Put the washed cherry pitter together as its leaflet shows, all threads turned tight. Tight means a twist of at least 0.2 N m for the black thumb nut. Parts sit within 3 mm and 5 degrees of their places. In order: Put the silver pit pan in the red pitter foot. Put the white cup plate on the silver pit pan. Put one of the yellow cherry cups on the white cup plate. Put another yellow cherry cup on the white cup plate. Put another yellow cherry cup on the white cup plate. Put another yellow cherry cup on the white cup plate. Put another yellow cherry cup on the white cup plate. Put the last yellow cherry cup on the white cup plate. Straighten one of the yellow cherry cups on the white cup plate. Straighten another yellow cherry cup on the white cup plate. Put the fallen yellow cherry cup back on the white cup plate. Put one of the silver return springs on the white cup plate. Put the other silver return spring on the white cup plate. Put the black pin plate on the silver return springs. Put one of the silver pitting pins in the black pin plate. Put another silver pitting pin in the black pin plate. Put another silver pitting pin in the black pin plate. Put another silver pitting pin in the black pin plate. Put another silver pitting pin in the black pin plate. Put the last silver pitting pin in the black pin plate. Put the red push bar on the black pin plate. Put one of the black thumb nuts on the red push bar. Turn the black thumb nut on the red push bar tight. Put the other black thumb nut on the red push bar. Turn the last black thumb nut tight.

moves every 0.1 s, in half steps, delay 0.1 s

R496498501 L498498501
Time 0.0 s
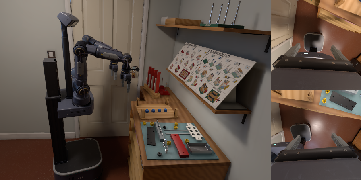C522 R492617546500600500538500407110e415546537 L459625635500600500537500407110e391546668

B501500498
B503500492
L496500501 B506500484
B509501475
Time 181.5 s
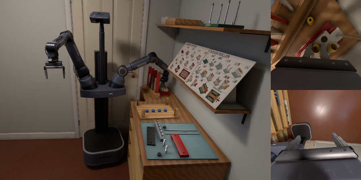C522 R357608557500600500405500470110e354537634 L595677734485598514568500574029e552579682

hold
hold
L498498501500502500500
hold
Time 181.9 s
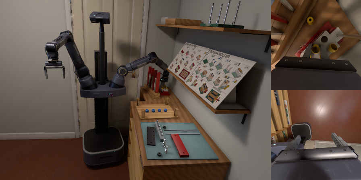C522 R357608557500600500405500470110e354537634 L595677734485598514568500573029e552579682

L500496500
L501496497
hold
hold
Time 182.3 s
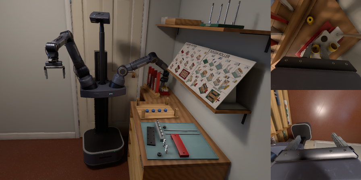C522 R357608557500600500405500470110e354537634 L595676733485598514568500573029e552579682

hold
L498500501
L498502501
L498504501
hold
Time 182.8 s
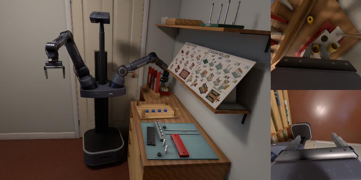C522 R357608557500600500405500470110e354537634 L595677733485598514568500573029e552579682

L498500501
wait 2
L498498501500498500510
L498498501500498500508
L498498501500500500500
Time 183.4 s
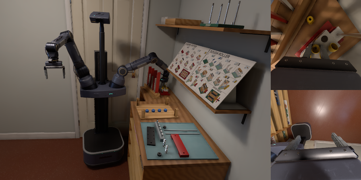C522 R357608557500600500405500470110e354537634 L595677733485598514568500573030e553579682

hold
L498492501
L498480501
L498470501499506498495
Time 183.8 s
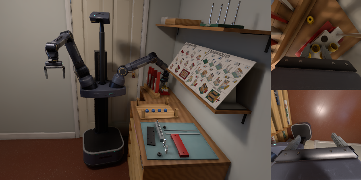C522 R357608557500600500405500470110e354537634 L595676733485598514568500573037e552579682

L498470501497516499500
L502472499497530497500
L507470496494542496500
L509472495493550498500
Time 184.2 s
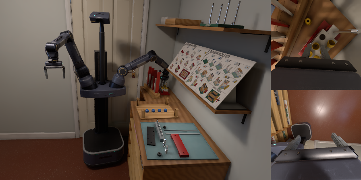C522 R357608557500600500405500470110e354537634 L596671733489598514578500562034e550575682

L509482495492554501500
L510494492490556501500
L514496491490562501500
L517498488489570504500
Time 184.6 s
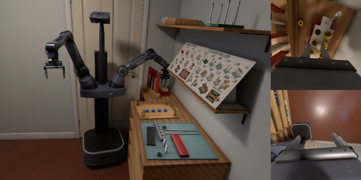C522 R357608557500600500405500470110e354537634 L599668731494599510598504520034e547570685

L518498486489572504500
L518500484489572504500
L518498484489572504500
L516498486489572504500
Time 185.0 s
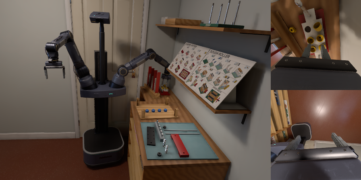C522 R357608557500600500405500470110e354537634 L602668728495600505596506474034e547571688

L516498486489572504500
L516500486489572504500
L516500486487572504500
L515498487488568502500
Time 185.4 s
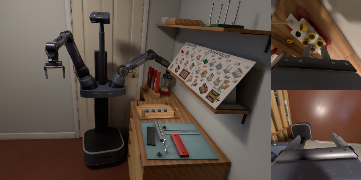C522 R357608557500600500405500470110e354537634 L607668725493600499565504424034e548575693

L508498493490558501500
L504500494492548503500
L503502497497536503500
L501504497499528504500
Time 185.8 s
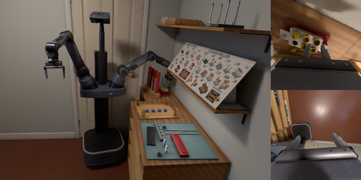C522 R357608557500600500405500470110e354537634 L608668723490599496537500407034e549577695

L499504498499526504500
L497504499499526503500
L498504501499524503500
L498502501499514503500
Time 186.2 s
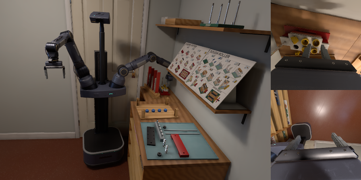C522 R357608557500600500405500470110e354537634 L609669723487599498518500402034e550580695

L498502501
L498498501500502500500
hold
hold
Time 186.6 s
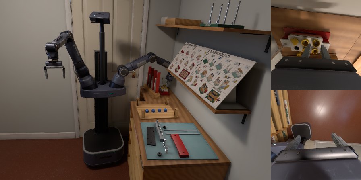C522 R357608557500600500405500470110e354537634 L609670723486599498513500401034e551581696

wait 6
L498504501500502500500
L498512501500504500500
L498520501
L498526501
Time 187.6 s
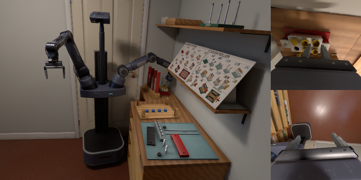C522 R357608557500600500405500470110e354537634 L609671723486599498511500401034e551581696

L498522501
L498516501
L498510501
L498508501
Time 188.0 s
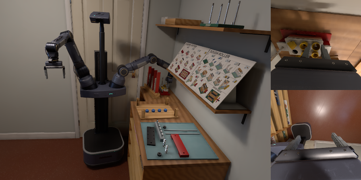C522 R357608557500600500405500470110e354537634 L609676723486599498511500401034e552584696

hold
hold
L497498499500502500497
hold
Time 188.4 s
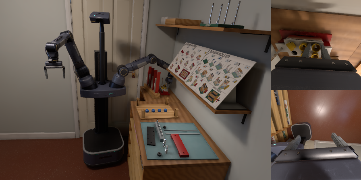C522 R357608557500600500405500470110e354537634 L609677723486599498511500401034e552585696

hold
hold
L498498501500500500497
hold
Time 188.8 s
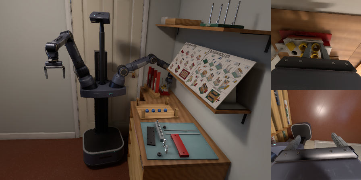C522 R357608557500600500405500470110e354537634 L609677723486599498510500401029e552585696

L498498501499500498497
hold
hold
hold
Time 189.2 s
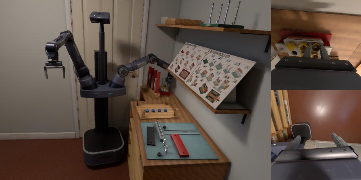C522 R357608557500600500405500470110e354537634 L609677723486599498510499401029e552584696

L498484501
L498472501
L496468501501504497500
L496474501500512494500
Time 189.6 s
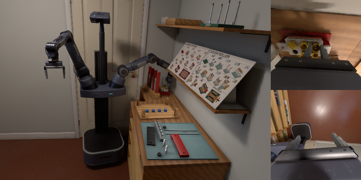C522 R357608557500600500405500470110e354537634 L609674723486599498510499401029e552583696

L498484501496526489500
L498492501494538483500
L498498501494550477500
L500498500493558473500
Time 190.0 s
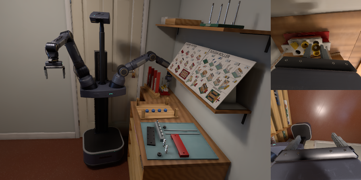C522 R357608557500600500405500470110e354537634 L609671723494600498493497400029e548577697

L499498498493562471500
L499498496493560471500
L497500497492550477500
L497504499494538483500
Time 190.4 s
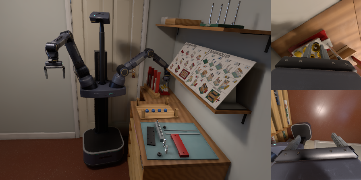C522 R357608557500600500405500470110e354537634 L609671722514599490447499415029e541569704

L499506498494526487500
L499508498495518491500
L499506498497510497500
hold
